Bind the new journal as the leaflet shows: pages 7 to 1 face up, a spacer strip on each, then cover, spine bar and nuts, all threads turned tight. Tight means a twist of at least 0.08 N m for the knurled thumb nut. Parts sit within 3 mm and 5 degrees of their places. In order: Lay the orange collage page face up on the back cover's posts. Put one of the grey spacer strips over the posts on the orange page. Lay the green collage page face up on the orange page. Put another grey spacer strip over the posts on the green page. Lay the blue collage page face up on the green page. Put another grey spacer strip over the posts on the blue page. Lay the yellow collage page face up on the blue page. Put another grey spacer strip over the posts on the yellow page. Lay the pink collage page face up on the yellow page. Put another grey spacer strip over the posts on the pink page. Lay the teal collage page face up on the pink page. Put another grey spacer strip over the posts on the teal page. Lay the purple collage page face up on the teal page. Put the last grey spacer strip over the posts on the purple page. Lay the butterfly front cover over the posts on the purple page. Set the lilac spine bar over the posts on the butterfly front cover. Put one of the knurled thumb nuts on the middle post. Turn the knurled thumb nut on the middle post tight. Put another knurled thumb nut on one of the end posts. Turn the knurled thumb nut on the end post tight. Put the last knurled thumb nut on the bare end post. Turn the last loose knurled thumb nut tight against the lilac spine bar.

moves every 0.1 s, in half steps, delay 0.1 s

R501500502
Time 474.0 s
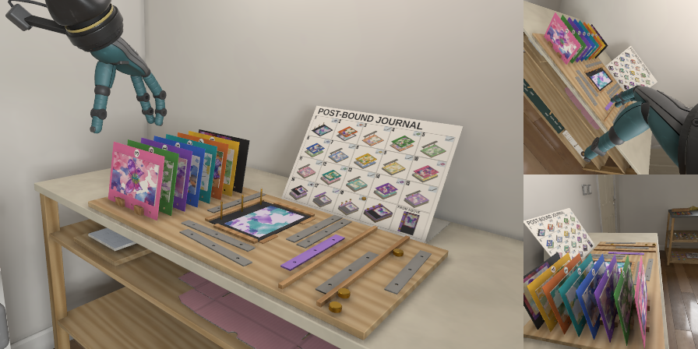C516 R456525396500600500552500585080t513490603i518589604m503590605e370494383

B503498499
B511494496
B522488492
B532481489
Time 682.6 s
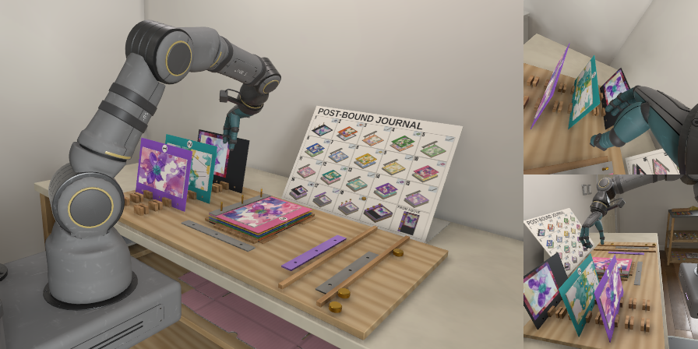C516 R481557524478598501477494597044t513506605i517562606m503565605e459503434

R451480546498570523500t500512500i500494500m500495500
R450484544497570521500t500511500m500495500
R450488544497572521500t500505500m500499500
R448488545496572524500t500508499i500493498m500495499
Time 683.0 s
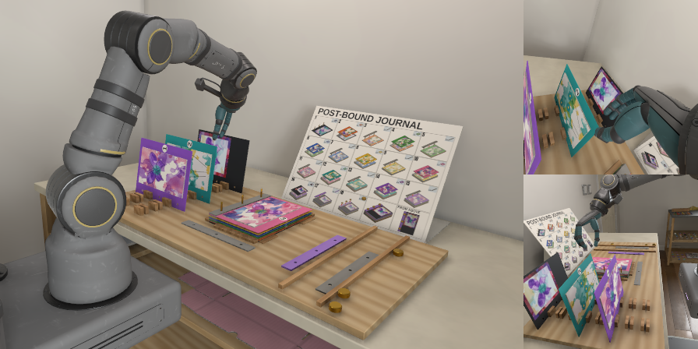C516 R473554532468594509517496599023t513519605i517554606m503556606e451499433

R446492546496570524500t500501500i500500499m500499500
R439508553497566521500t500503499i500499499m500498499
R436522555497560518500t501513496i500494498m500496498
R450522544499542513500t500501500i500502501m500501500
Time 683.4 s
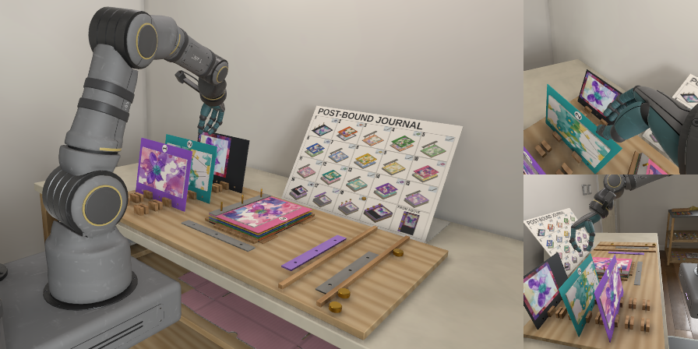C516 R463554540463591520552503585016t513523604i517552604m503553605e445498434

R470514527501524509500t500503500i500500501m500499500
Rt499495502i500505501m500503501
R497500502501504502500
R500500500
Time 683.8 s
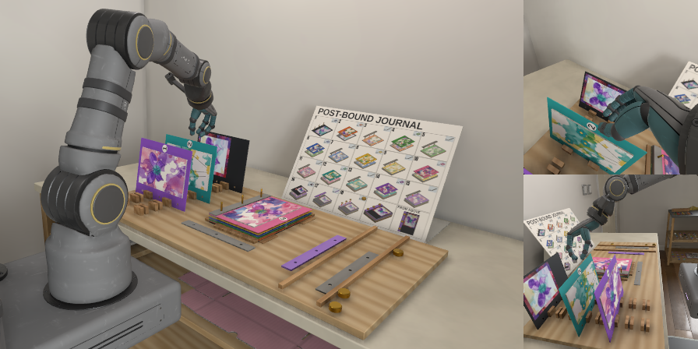C516 R458556545462589525564506577014t513526604i517552605m503553605e443499437

hold
hold
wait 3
R501522494
R499544491
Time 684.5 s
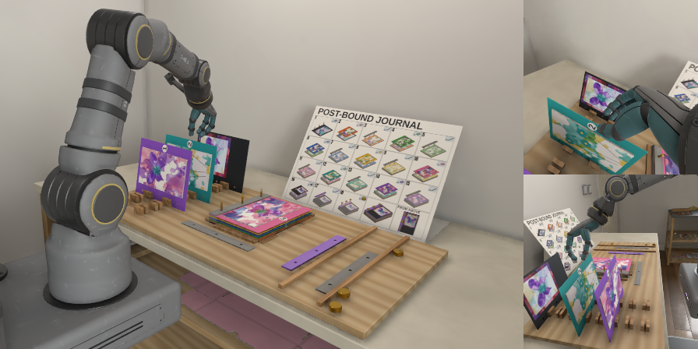C516 R458557545462589525564506577017t513524604i517554605m503554605e443499437

R499554491498500501500
R499546491
R500530496
hold
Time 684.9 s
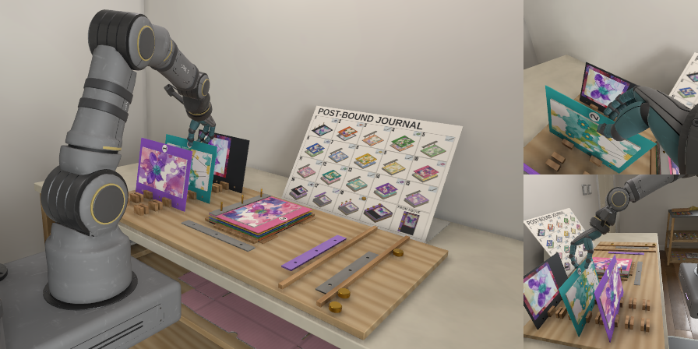C516 R458564544461589525564507576017t513524604i517554605m503554605e443499437

hold
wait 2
Rt500503500i500499500m500498500
Rt500505500i500497500m500496500
Rt500505500m500496500
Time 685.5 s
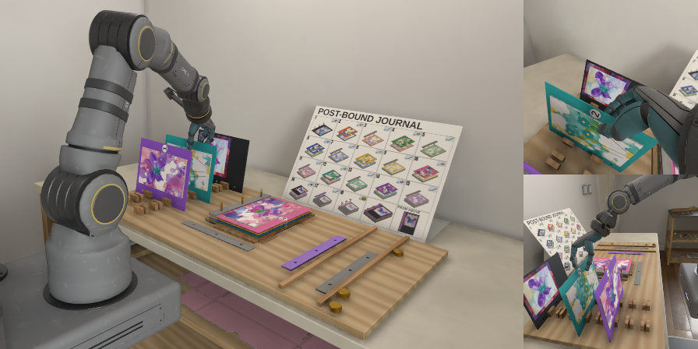C516 R457566544461589525564507576016t513525604i517554605m503554605e443499438

Rt500505500i500496500m500496500
Rt500504500i500496500m500495500
Rt500504500i500496500
Rt500504500i500496500m500495500
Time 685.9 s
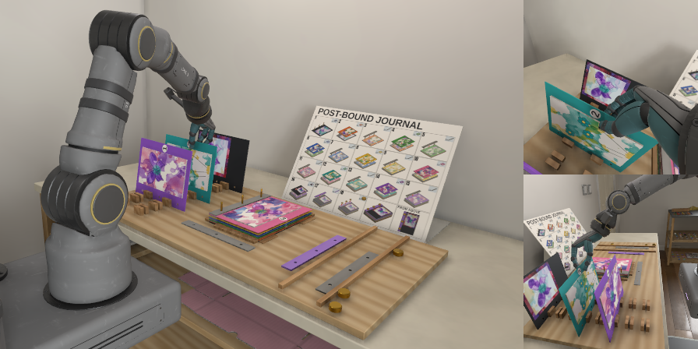C516 R457566544461589525564507576005t513531605i517549605m503549605e443499438

Rt500505500i500496500m500495500
Ri500496500
Rt500501499i500496500m500499499
Rt501514494i500493497m501496497
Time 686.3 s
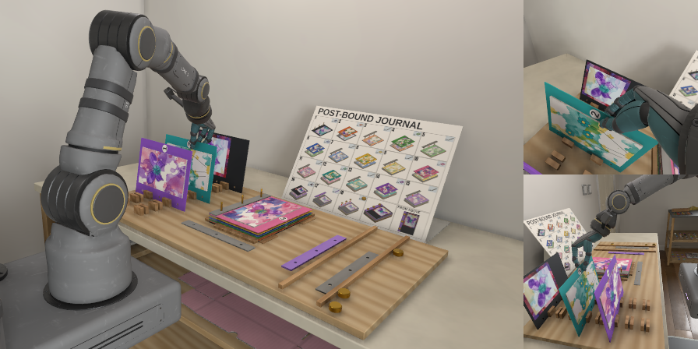C516 R458565544461589525564507577000t513534605i518545605m503545606e443499438

Rt503527486i499485492m501491495
Rt505535479i498480487m501488493
Rt505533480
R502498499t505532481
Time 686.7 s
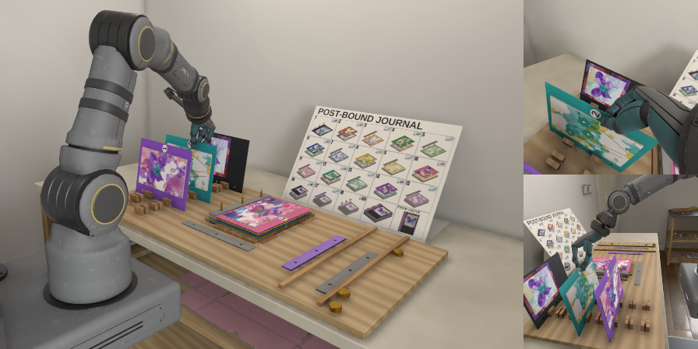C516 R457566544461589525564507577000t513536604i517544605m503544605e443499438

hold
Ri498480489
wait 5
R503498501t506531481
hold
hold
R502498499
hold
Rt505531481
hold
hold
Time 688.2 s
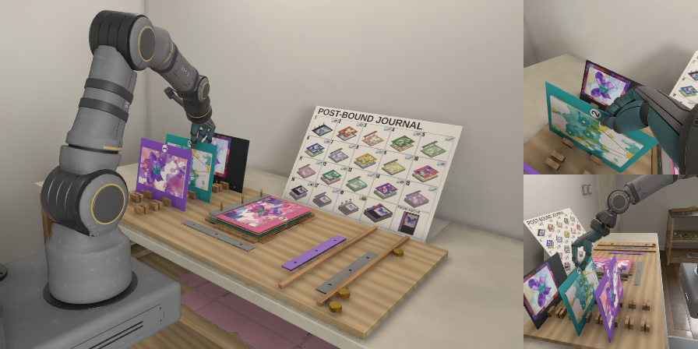C516 R458565544461589525564507577000t513536604i518544605m502544605e443499438

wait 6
R504474502
R511448502
R534418490
R560402471
R585404448
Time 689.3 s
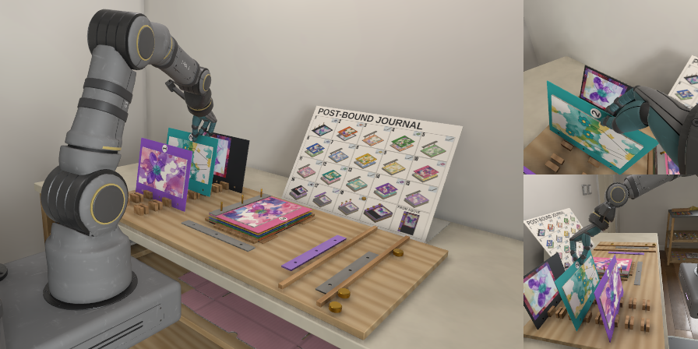C516 R459559544461589525564507577000t513537604i518545605m502544605e443499437

R602416430
R611440414
R617460404
R618478396
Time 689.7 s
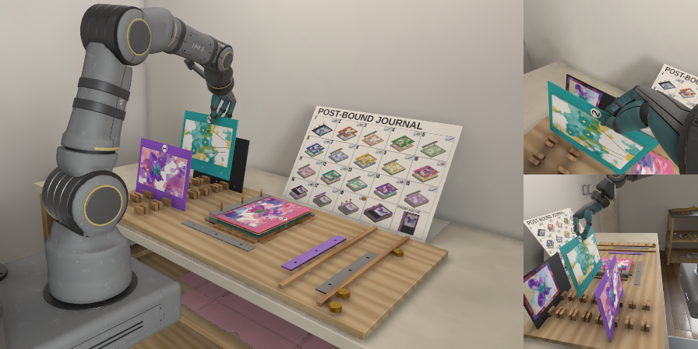C516 R474545534461589525564507576000t514537604i518545605m502544605e443497430

R618488391
R617496389500502504500
R613502392499508510500
R594512406498520523500
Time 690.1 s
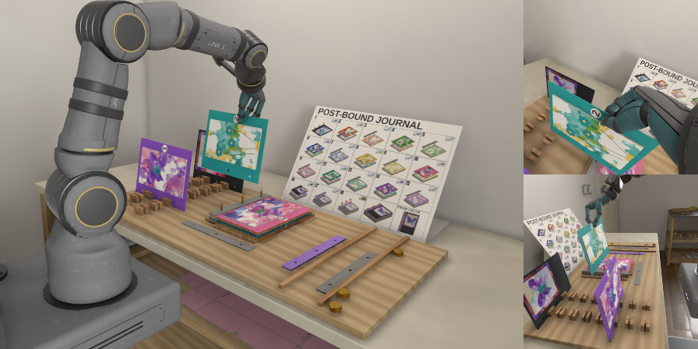C516 R492543517461589525564507576000t514537604i518545605m502544605e444496425

R575522424496534534500
R555530441494542542500
R544534453494546547500
R535534458495546548500
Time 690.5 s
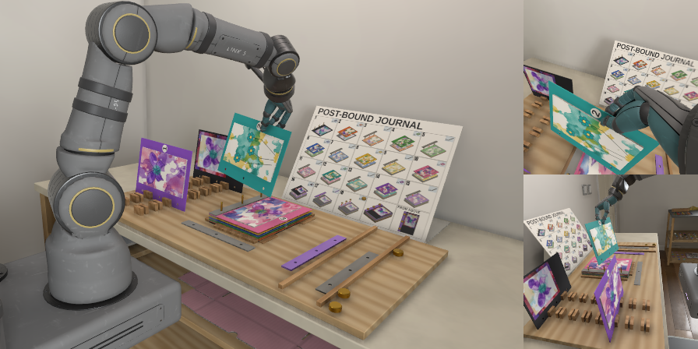C516 R505545504452582530573518566000t514537604i518545605m502544605e447496425

R533536460495546548500
R532534461495546548500
R532536461495546548500
R530534462495546548500
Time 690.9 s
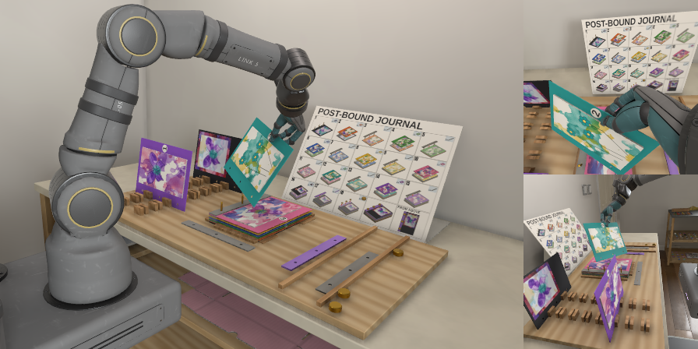C516 R510550498441569542579540545000t514537604i518545605m502544605e451497425

R530534462495546548500
R530534462495546548500
R529534460494548549500
R527536461495548548500
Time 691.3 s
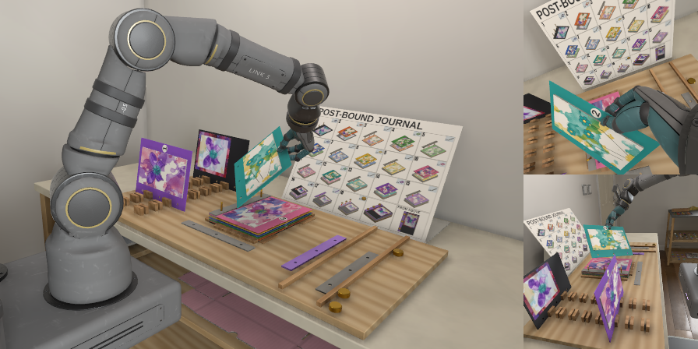C516 R515555492437553557574562524000t514537604i518545605m502544605e455499425

R527536461495546548500
R527542461495546548500
R526548462495546548500
R524560463495546548500
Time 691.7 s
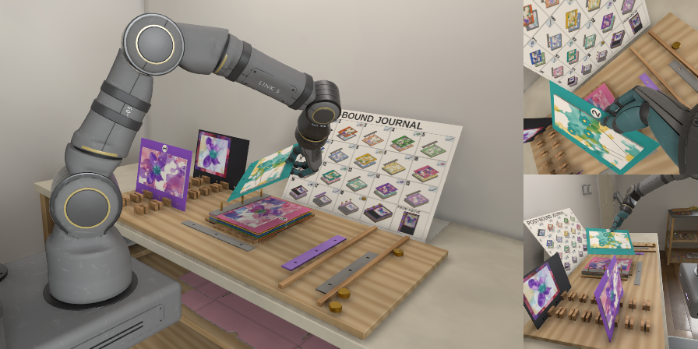C516 R520561486442538572559581504000t514537604i518545605m502544605e459500425

R521572465495546548500
R517592468495546548500
R512604471494544547500
R508584478496532534500
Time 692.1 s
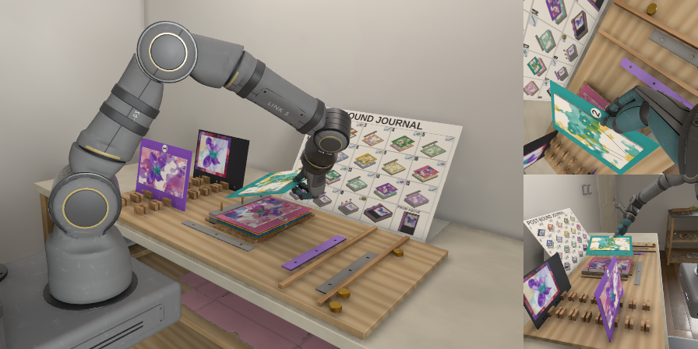C516 R523571481453526585534594490000t514537604i518545605m502544605e464503426

hold
hold
hold
hold
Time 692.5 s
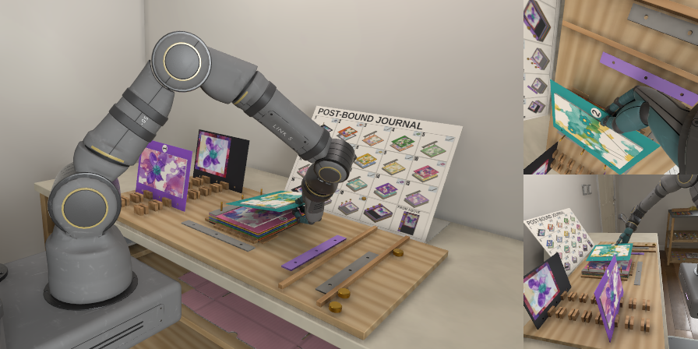C516 R525582478462521590518597485000t514537604i518545605m502544605e469506427

hold
hold
hold
R499500503
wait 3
